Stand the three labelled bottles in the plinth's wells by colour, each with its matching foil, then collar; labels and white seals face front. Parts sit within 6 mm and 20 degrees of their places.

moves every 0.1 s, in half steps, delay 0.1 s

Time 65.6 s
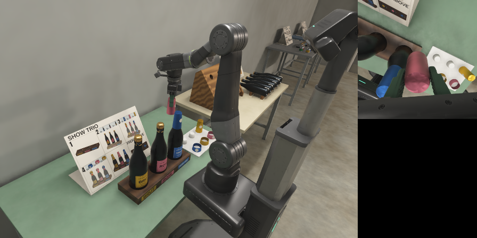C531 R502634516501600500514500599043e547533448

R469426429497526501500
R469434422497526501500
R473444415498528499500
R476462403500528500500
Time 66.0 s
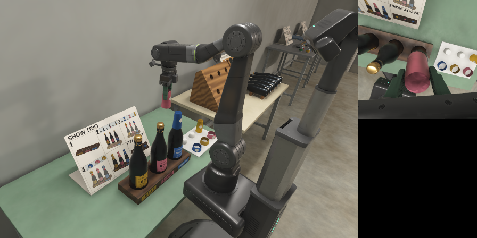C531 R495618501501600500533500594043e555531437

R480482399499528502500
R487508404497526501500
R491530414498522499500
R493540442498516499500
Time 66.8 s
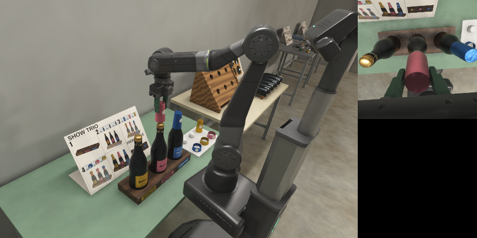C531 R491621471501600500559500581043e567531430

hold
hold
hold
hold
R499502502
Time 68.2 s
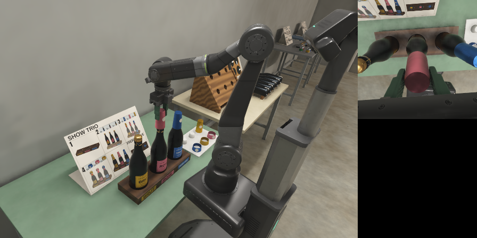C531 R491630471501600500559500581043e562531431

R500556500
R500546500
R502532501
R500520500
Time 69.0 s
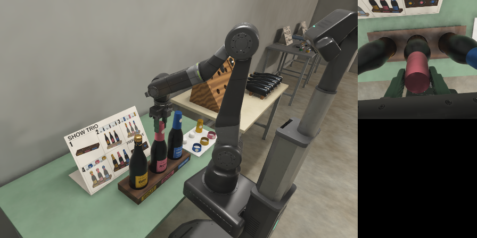C531 R491647471501600500559500581043e553531434

R499498502500500500533
hold
hold
hold
hold
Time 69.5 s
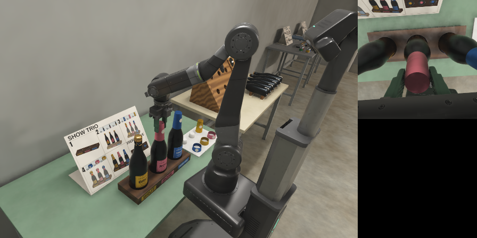C531 R491647471501600500559500581046e553531434

hold
hold
hold
R502478501499502502500
R503454503499504502500
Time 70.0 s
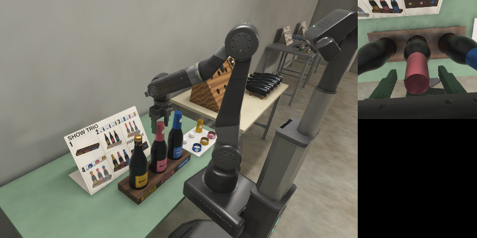C531 R491647471501600500559500581076e553531434

R508430512500506500500
R511418525500508500500
R517428541500510500500
R524450557500512500500
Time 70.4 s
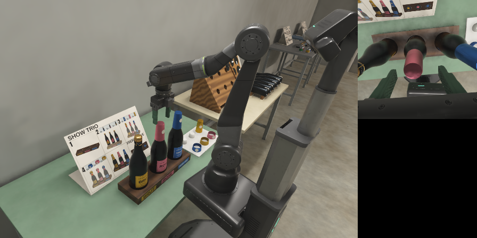C531 R492633474500600499563501578076e562531431

R529478577501514498500
R535502591501514498500
R538524594500514500500
R541536593500514500500
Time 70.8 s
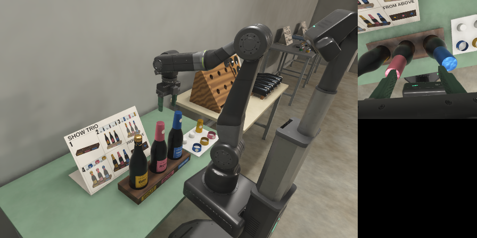C531 R498627490500600499570501571076e560531433

R542542592501514498500
R541544589503514499500
R543546588503514499500
R549546586503512499500
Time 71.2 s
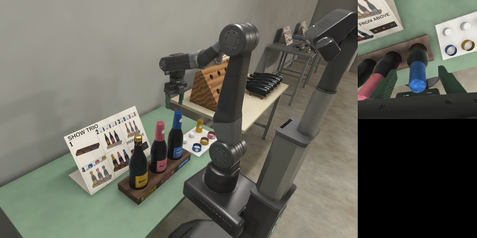C531 R507635510499600499577501563076e551532443

R554544584503512499500
R557540583502514501500
R560540580500514500500
R562542577501512498500
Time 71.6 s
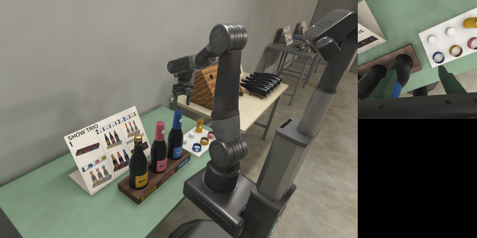C531 R518644529499600499583501555076e546535457

R562544577503512499500
R563544575503512499500
R563546573501514498500
R563550573502514501500
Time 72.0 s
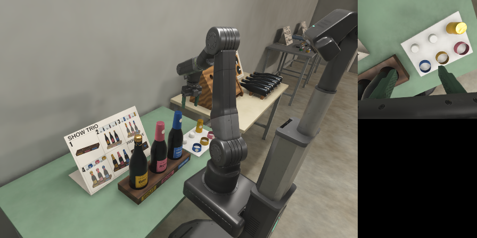C531 R531654546499600499588501547076e545541473

R561554569502512501500
R560556567501512498500
R556560565501512498500
R554566560503512499500
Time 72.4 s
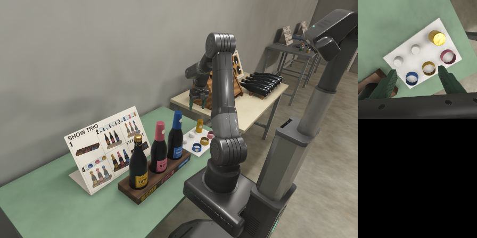C531 R545665562499600499592501538076e547550490

R546572549503512499500
R536574541502510501500
R521564525502506501500
R509546509503504499500
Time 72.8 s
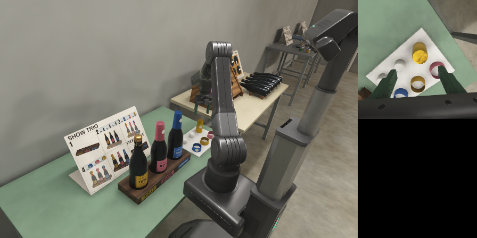C531 R555681575499600499595501530076e550561505

R503522499
hold
R501498498500500500500
hold
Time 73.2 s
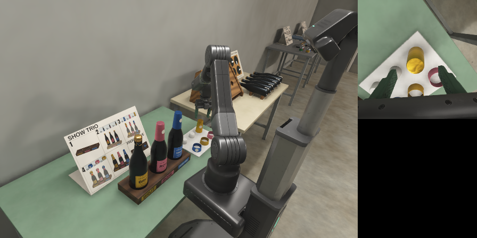C531 R556688576499600500596500528076e551565509

hold
R499498497
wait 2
R498496495
hold
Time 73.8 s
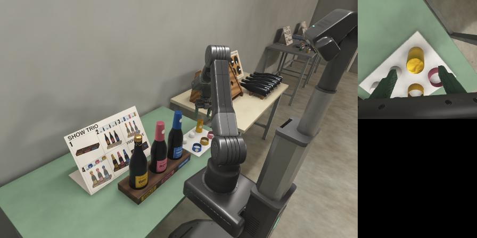C531 R556688576499600500596501528076e551565509

hold
hold
R496518498500500500486
R494540499
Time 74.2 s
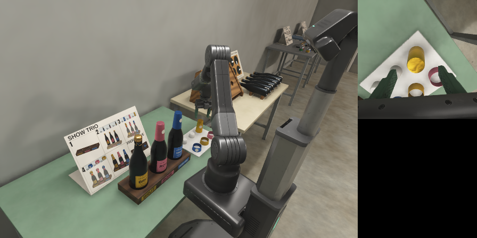C531 R556688576499600500596501528076e550565509

R496556500501500498500
R499562497
R499548497
R499528497502500501460
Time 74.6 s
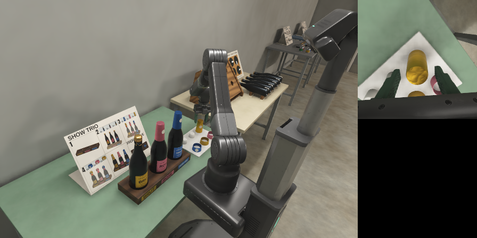C531 R555699576500600500596500528062e549572514

R499512497502500501460
R501504498500500500460
R501504498500500500490
R501504498500500500490
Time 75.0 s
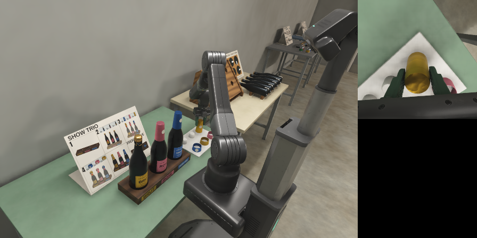C531 R555703576500600500596500528043e548574516

R501504498500500500490
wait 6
R501492498
R501478498
R500460496
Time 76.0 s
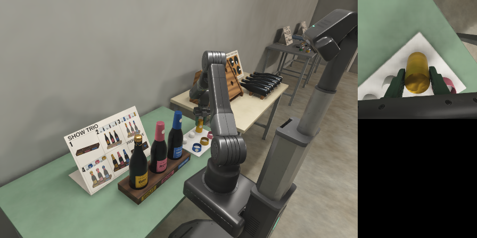C531 R555702576500600500596500528043e549574516

R500452496
R499460497
R500470500
R501484498
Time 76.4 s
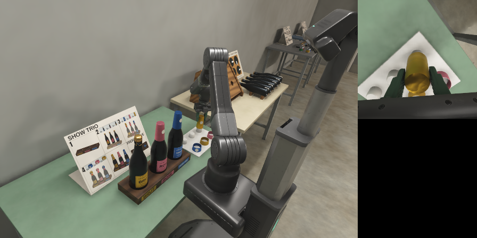C531 R555694576500600500596500528043e549568512

hold
R499498497
hold
R498496495
R490484484500498500500
R478470472500496500500
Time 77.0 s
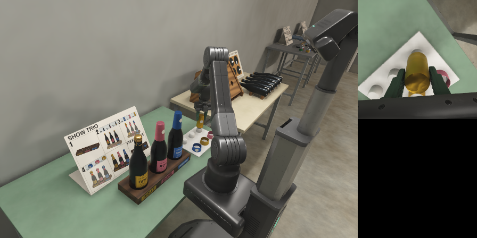C531 R555692576500600500596500528043e549567511

R462454454500492500500
R450440442500490500500
R442436434500488500500
R441436431500488500500
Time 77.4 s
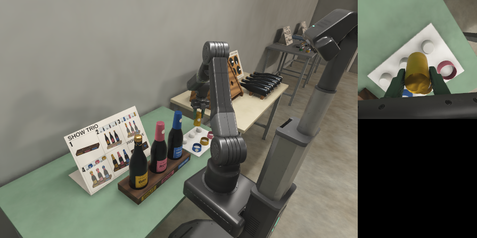C531 R549685569500600500595500532043e546558501

R442436430498488499500
R442436430498488499500
R441436431499488502500
R439436431499488502500
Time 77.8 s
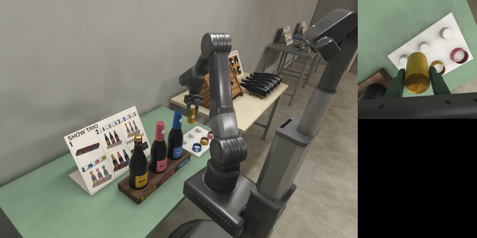C531 R534669552501600500591499542043e542547485

R439436431500490500500
R441436431498490499500
R441436431497488501500
R441436431499488502500
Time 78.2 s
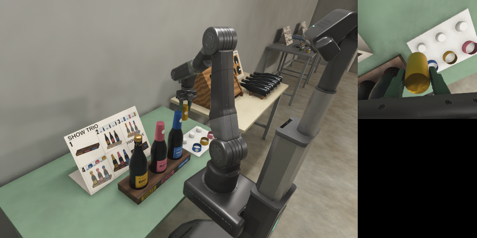C531 R521655537501600501587499549043e542539467

R441436431500488500500
R440436433500488500500
R439436435499488502500
R440436433497488501500
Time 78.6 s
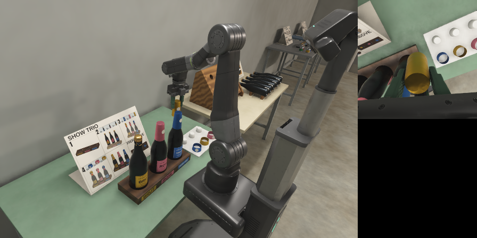C531 R508641522501600501582499557043e545534452

R441436431497488501500
R441438431500488500500
R444442426500488500500
R446446420497488501500
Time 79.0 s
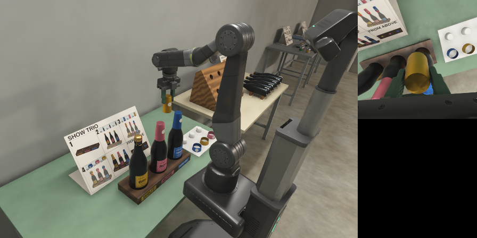C531 R496627507501600501576499565043e550532441

R451454414497488501500
R454460409499488502500
R458466404499488502500
R461472403498488499500
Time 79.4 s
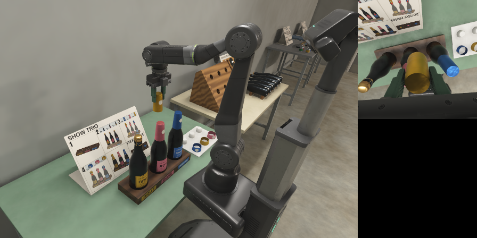C531 R486618490500600501571499571043e555531435

R462478401498488499500
R461482398497488501500
R463490398497486501500
R464500400497486501500
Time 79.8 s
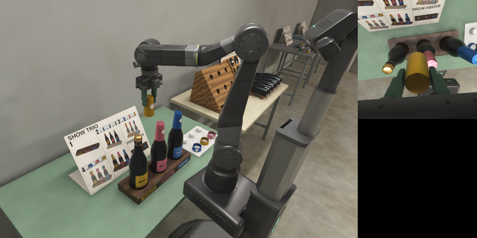C531 R477612466501600501563499578043e559531432

R468518411499488502500
R474532427500490500500
R484540453498492499500
R492540479
